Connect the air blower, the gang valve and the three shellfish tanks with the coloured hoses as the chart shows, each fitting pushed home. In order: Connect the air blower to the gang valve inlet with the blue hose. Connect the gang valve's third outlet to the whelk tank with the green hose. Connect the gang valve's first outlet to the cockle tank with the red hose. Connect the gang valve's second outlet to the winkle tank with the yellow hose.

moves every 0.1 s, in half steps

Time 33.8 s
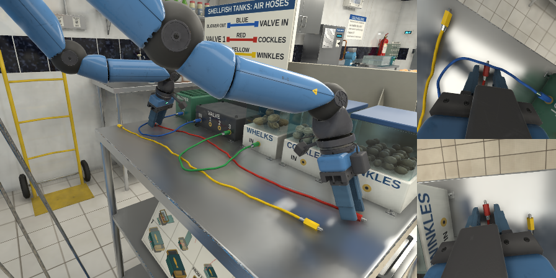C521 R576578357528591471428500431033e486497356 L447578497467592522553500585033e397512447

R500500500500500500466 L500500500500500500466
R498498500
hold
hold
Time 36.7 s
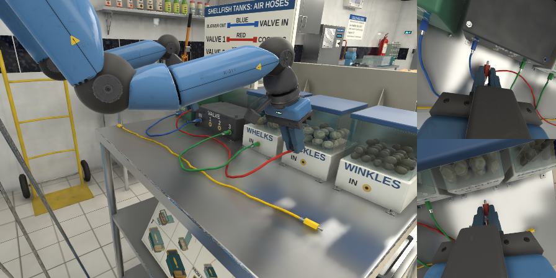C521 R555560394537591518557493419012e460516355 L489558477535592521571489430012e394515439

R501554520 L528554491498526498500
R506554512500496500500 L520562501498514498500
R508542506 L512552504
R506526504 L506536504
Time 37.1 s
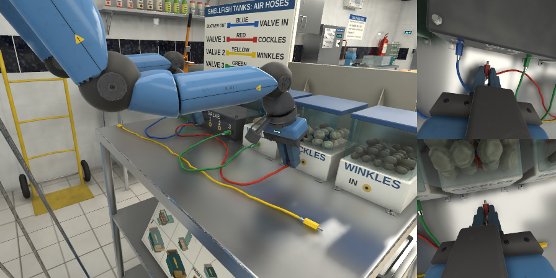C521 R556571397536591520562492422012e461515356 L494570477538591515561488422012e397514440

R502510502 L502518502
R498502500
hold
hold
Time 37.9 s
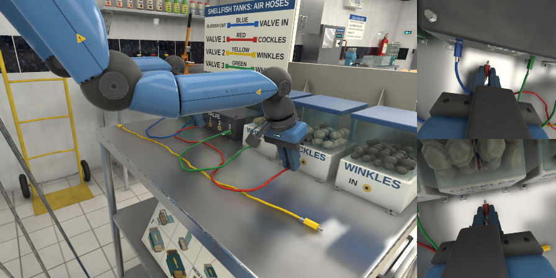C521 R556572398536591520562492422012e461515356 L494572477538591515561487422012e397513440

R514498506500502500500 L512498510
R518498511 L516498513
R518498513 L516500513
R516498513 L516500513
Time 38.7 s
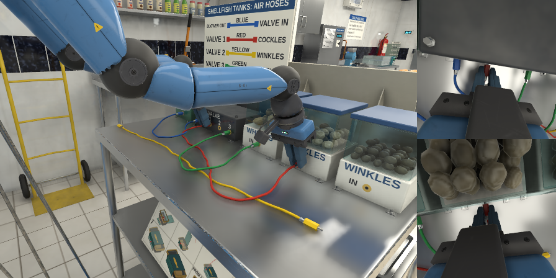C521 R562572402535592519561492421012e469510360 L500572481536592515561489422012e405508444

R525498517 L523498519
R523500517 L523498517
hold
R512498506 L510498508
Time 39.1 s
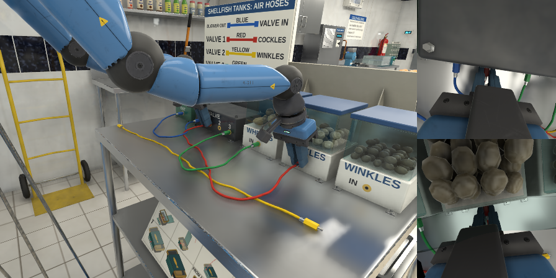C521 R563572402535592518561493421012e471508361 L501572482536592515561489421012e408506445

R506498502 L506498502
R500498500 L500498500
R498498498 L496498498
R498498498
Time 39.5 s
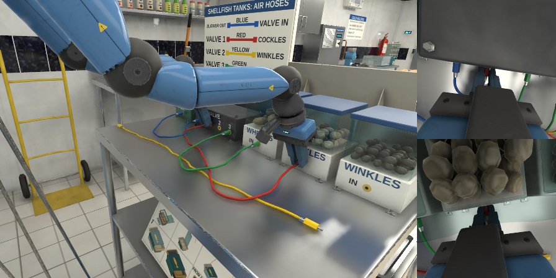C521 R563572402536591519561492421012e469510360 L501572482537592515561489422012e405508444

hold
hold
hold
R498498498
R496498496 L496498498
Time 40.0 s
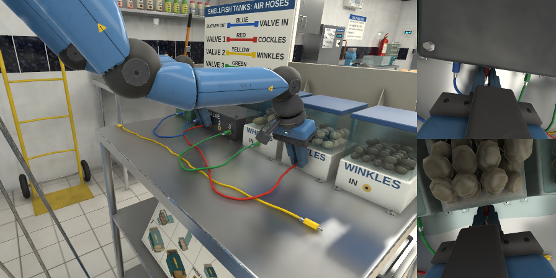C521 R563572402536591519561492421012e468510360 L501572482537592516561489422012e405508444

R494496494
hold
hold
R494498496500500500521 L496498498500500500521
hold
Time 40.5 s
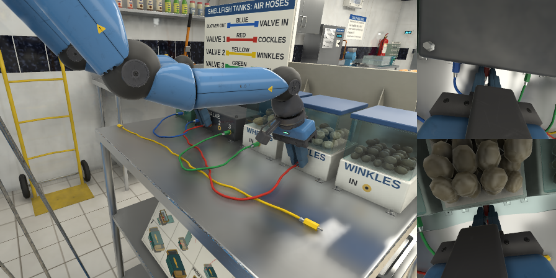C521 R563572402537591520562492422012e468510359 L501572482537591516561489422012e405508444

hold
hold
hold
L500500500
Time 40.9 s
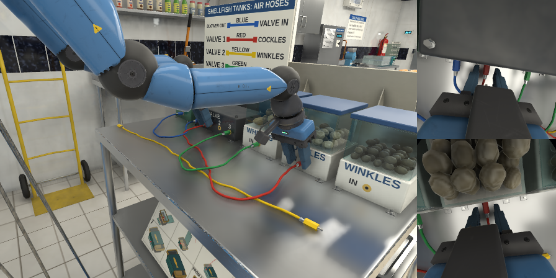C521 R562572402537591520561492421033e468511359 L500572481537591516561489421033e405508444

R500496500 L498496500
R494488496 L492486496
R482476487500502500500 L476472491500496500500
R471458475500508500500 L452452484502490500500
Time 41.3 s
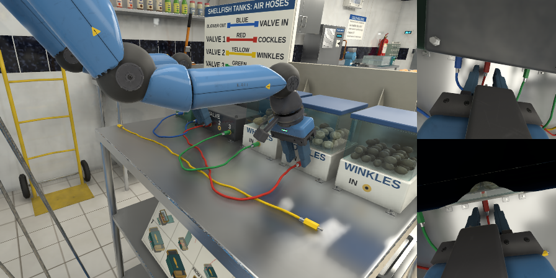C521 R561570401537591520561492421033e465512358 L498569481537592516562488422033e402510443

R465452461500518500500 L432448486502478500500
R468464449502532500500 L420466493502462502500
R476480445502542502500 L416486503502452502500
R486494447502546502500 L418500509502448502500
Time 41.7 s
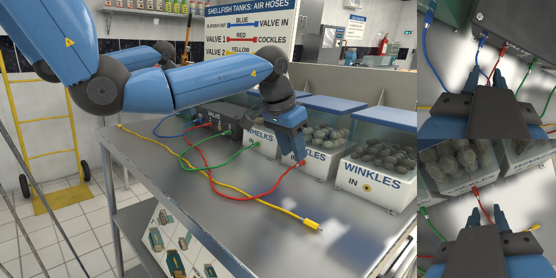C521 R554562390540591512542494410033e457517354 L481561479531591526579490440033e389518437

R492504452502546500500 L422508511502448504500
R492508452502546500500 L424510511502448504500
R492506452502546500500 L422508509502446504500
R490506450502546500500 L420506509502446504500
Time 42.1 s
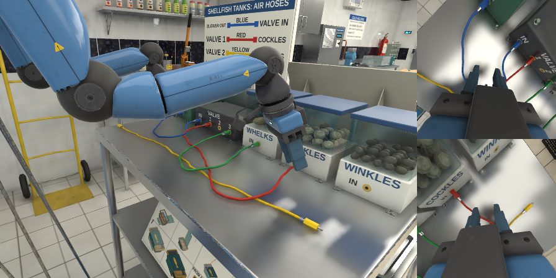C521 R552563380542591499508495400033e453519352 L464563482516592537597492476033e380521433

R492506450502546500500 L420506509502448504500
R492506452502546500500 L420506507502448504500
R490506454502546500500 L422508507500448506500
R490506452502546498500 L422508507500448506500
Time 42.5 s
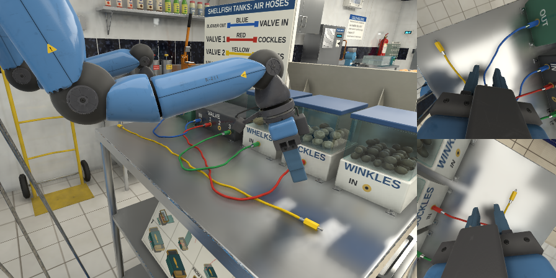C521 R550564369539591487473498404033e452519350 L446564483498592540599495515033e374523432

R490508452500544498500 L422506505500448504500
R490508452500544500500 L420506503500448504500
R489506456502544498500 L424506505500450504500
R491504460502540498500 L430506504500454504500
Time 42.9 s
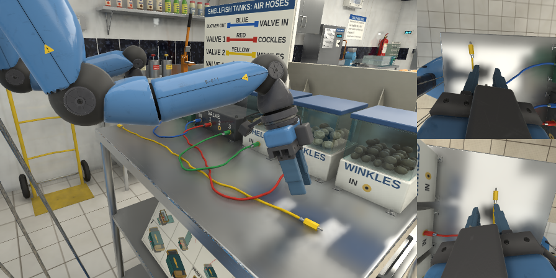C521 R548566358534591475442499418033e452519349 L429566484481591536585498552033e369524431

R491504466500532500500 L440506502498460504500
R495502478500522500500 L458504501498472502500
R496502488500512500500 L476502501500484502500
R498500496500506500500
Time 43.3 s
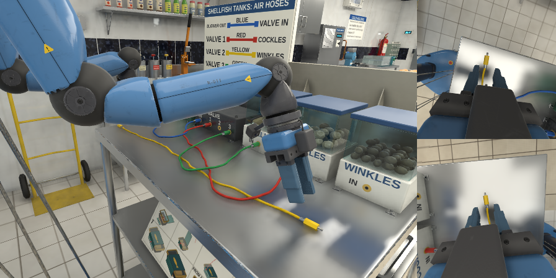C521 R547567353529591470429500430033e453519349 L419567485472591530572499570033e366524430

hold
hold
R500500500
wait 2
R502500502
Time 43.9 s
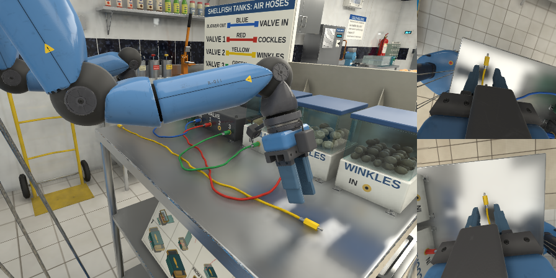C521 R547567353529591470428500431033e453519349 L419567485472591530571500570033e366524430

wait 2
R500500500
hold
R502504498 L498502500
R504512496 L494512504
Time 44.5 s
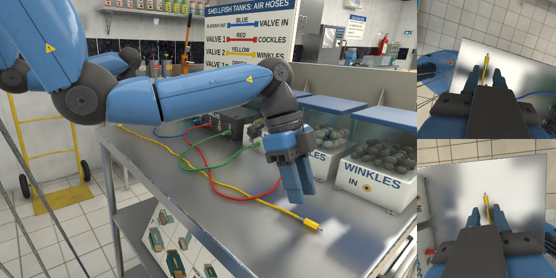C521 R547567353529591470428500431033e454519349 L419567485472591530571500570033e366524430

R508524492500500498500 L490526510
R512538486 L486538514498500500500
R515546482 L483544515
R514538486 L488538514
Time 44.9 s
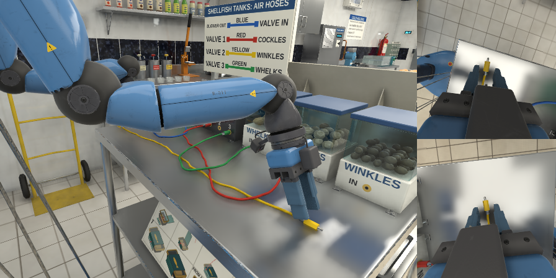C521 R550575350529591470428500431033e455518348 L416575488471591529571500570033e365524430

R508524492 L492526508
R502512496 L496512502
hold
hold
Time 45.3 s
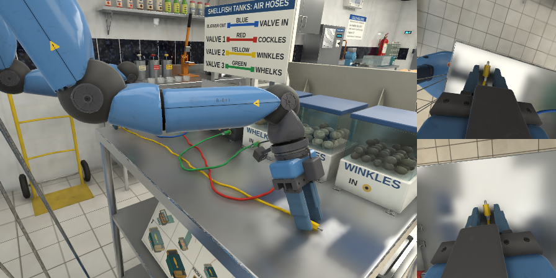C521 R551578349529591470428500431033e456518348 L415578489472591529571500570033e364524430

R500500500500500500466 L500498500500500500466
hold
hold
L500500500
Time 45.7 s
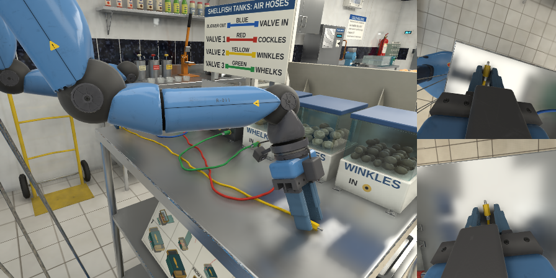C521 R551578349529591470428500431029e456518348 L415578489472591529571500570014e364524430

hold
hold
hold
hold
R500496500 L500496500
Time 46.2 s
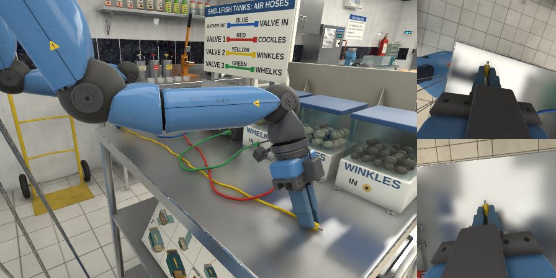C521 R551578349529591470428500431012e456518348 L415578489471591529571500570012e364524430

R502486502 L504482502
R508470504500496500500 L514464506500504500500
R518448511498488502500 L534444509502514498500
R525436517496478504500 L558432510502526498500
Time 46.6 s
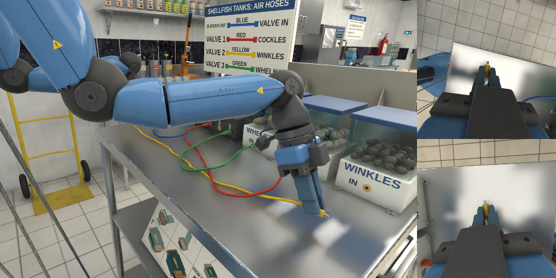C521 R554570351531591471433499426012e457517349 L421569490475591532577499564012e366524431

R533438519494464506500 L580442507502540496500
R535450519492456506500 L594456505502550494500
R535458519492454506500 L598464503504552494500
R533464521490454504500 L598466499502552494500
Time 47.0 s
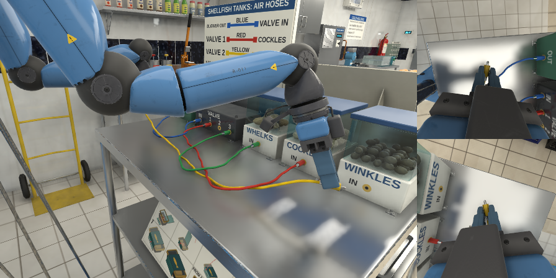C521 R561559356536590476460491409012e463515350 L441559491491591540594495532012e375522434

R533470519490454502500 L596470493500554492500
R529476517490454502500 L592474487500554492500
R530480515490454502500 L591480479500554492500
R528484513490454502500 L591486471500552492500
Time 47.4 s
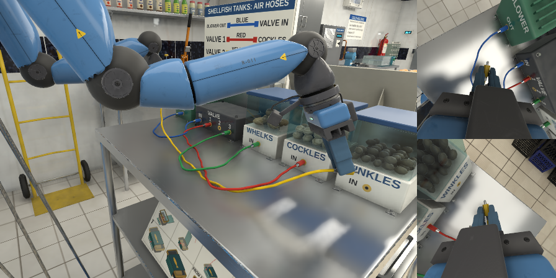C521 R568554359542589483495483402012e466513351 L462554488512591540599490492012e382520436

R526492511490454500500 L589492463498552492500
R526498509490454500500 L587496457496554492500
R524502509490454498500 L586502451496554492500
R522506511490454496500 L582508445496552494500
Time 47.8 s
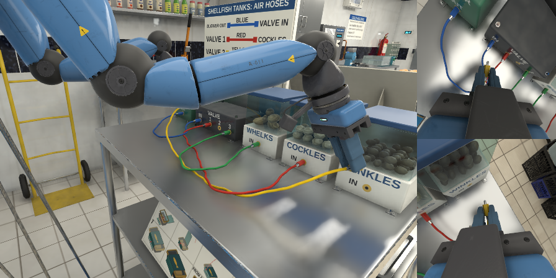C521 R574554362547588491529476407012e468512350 L481554478531590529587485454012e388518436

R522514509490454496500 L580510441496552494500
R524522509492456496500 L578514443496552494500
R524536511494462496500 L570528450494544496500
R520548511494470496500 L557544466496534496500
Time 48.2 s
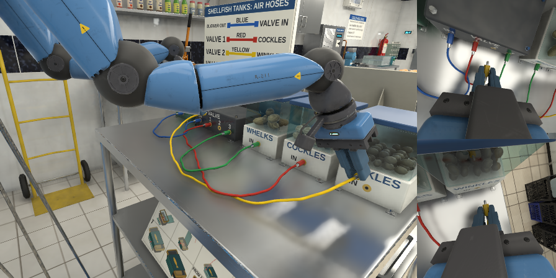C521 R579561364551586501554469422012e470511349 L498559466541590514565481427012e396515436

R516556511496482498500 L539560485498520496500
R512554510 L520564501498508498500
R508542508 L510554506
R504526504 L502536506
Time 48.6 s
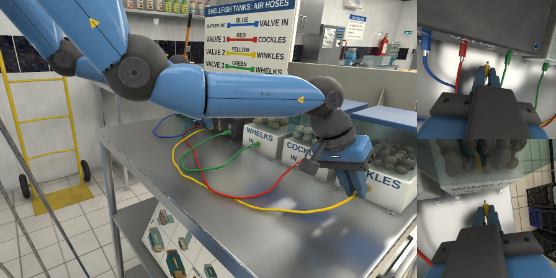C521 R581572366551586503558468425012e473509349 L503571466543590510560480423012e400512438

L500516504
R498502500
R498500500500498500500
hold
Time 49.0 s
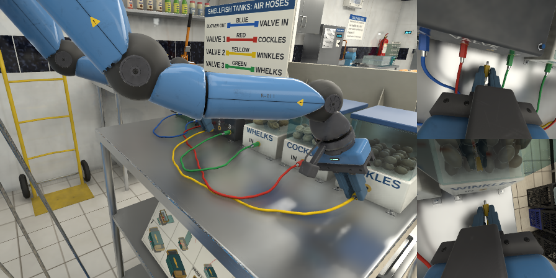C521 R581573366551586503559468426012e474508350 L503572466543589510560480423012e401512438

L498500500
hold
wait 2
R506496504500502500500 L508498504
R514496508 L516498511500502500500
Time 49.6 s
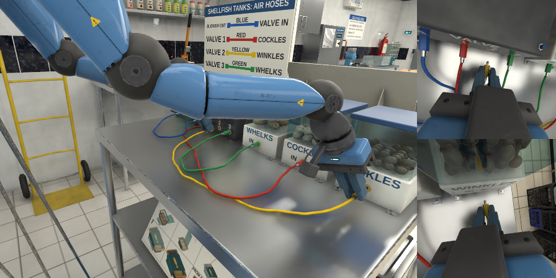C521 R582572366551586503558468425012e474508350 L503572467543589510560480423012e401511438

R518498513 L518498513
R518500515 L516500513
R516500513 L514500510
R514498510 L514496510
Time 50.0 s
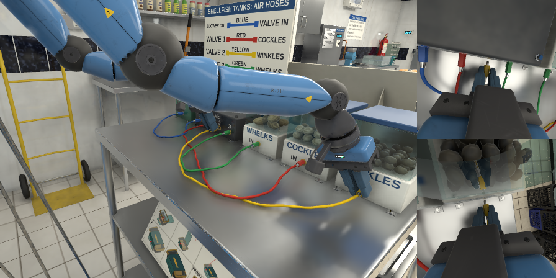C521 R586573369551586503558468425012e479504352 L507572469543590510560480422012e406508440

R514498510 L516496513
R518496513 L516498513
R521498517500500498500 L520498515
R525498519 L523498519
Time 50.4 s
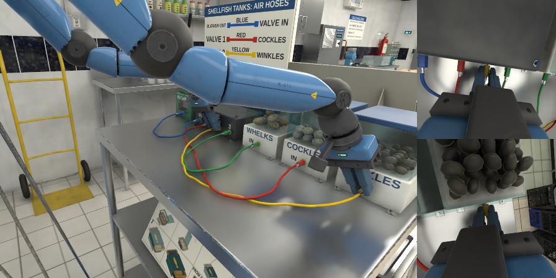C521 R587573370550587502558468425012e484500353 L509572471542590509560480422012e410505442

L523498517
L518498513
R512498506 L510498506
R506498502 L504498502
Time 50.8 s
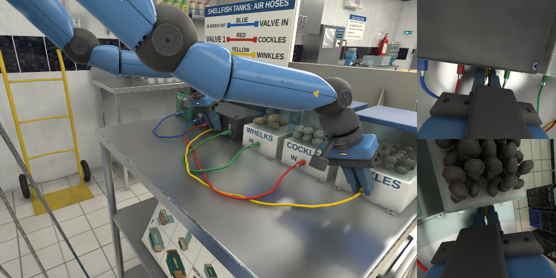C521 R588573371550587502558468425012e484499354 L509572471542590509560480422012e411504443

R500498498 L500498500
R498496498 L496498498
R498496498 L496498498
L496498498500500500500
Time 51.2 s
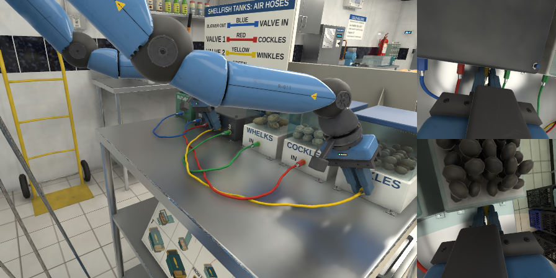C521 R588573371551586502558468425012e482502353 L509572471543590510560480422012e409506442

hold
hold
R498498498500500500521 L496498498500500500521
hold
hold
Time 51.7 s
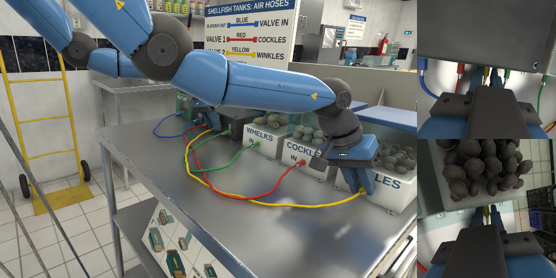C521 R588572371551586502558468425027e482502353 L509572471543590510559480422027e408506442

hold
R498500500
hold
R496494500 L496494498
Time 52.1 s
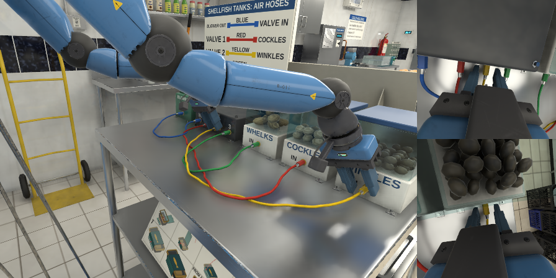C521 R587572370551586502558468425033e482502353 L509572471543590510559480422033e408506441

R488484494 L488484494
R472466485 L472466485
R455444476 L457444477
R443430472 L447432468
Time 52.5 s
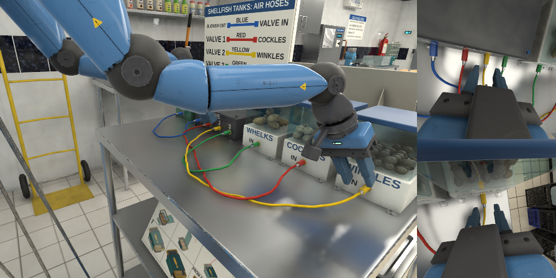C521 R580563367551586503558468425033e474509350 L502563467543590510560480422033e401511439

R439428472 L443428466
R449440476 L453438472
R469460483 L469458483
R486480492 L484480491
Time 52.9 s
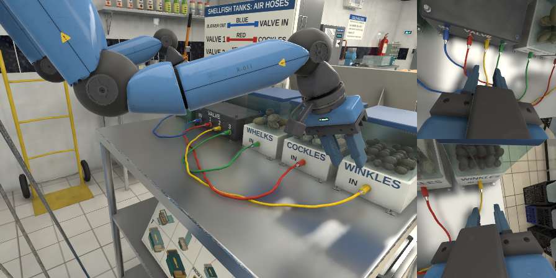C521 R571552362551586503558468425033e464515347 L493551462544589510559479422033e393516435

hold
R500500500
hold
hold
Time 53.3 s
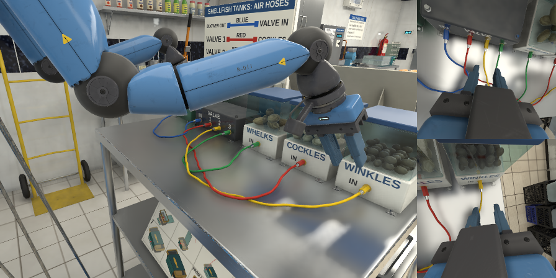C521 R571552362551586502558468425033e463515347 L493551462543590510560480422033e392516435

hold
hold
R500498500 L500498500
L500498500
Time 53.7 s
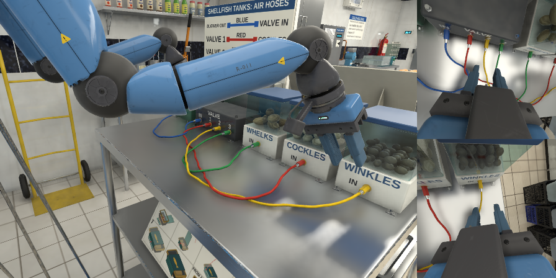C521 R570551362551586502558468425033e463515347 L493551462543590510560480422033e392516435

hold
hold
hold
hold
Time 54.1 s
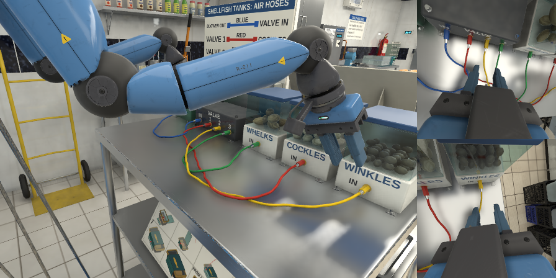C521 R570551362551586502558468425033e463515347 L493551462543590510560480422033e392516435

hold
hold
hold
hold
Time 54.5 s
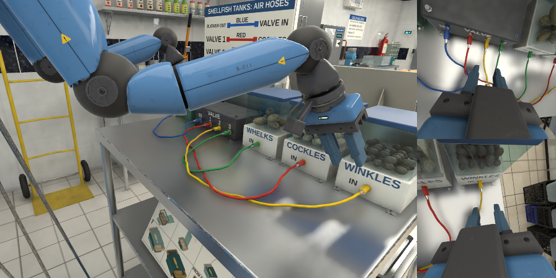C521 R570551362551586502558468425033e463515347 L493551462543590510560480422033e392516435

done
